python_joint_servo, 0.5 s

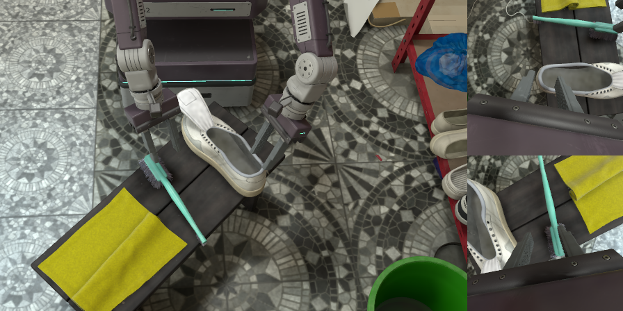R joints -10 40 97 20 23 143, 549 -68 109, 34 20 -92, 49 -87 -1, 48. L joints 7 47 74 30 49 90, 592 155 142, 27 -35 -90, -89 -44 -10, 41. Torso joints 73. Camera 1273 -50 1332, -50 10 -86, 8 99 7
right.servo_j([-0.167, 0.690, 1.686, 0.357, 0.409, 2.493])
right.gripper.move(0.048)
left.servo_j([0.126, 0.821, 1.296, 0.528, 0.853, 1.563])
left.gripper.move(0.041)
torso.move(0.073)

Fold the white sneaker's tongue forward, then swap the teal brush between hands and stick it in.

right.servo_j([-0.133, 0.756, 1.600, 0.402, 0.399, 2.425])
right.gripper.move(0.051)
left.servo_j([0.102, 0.744, 1.396, 0.599, 0.820, 1.147])
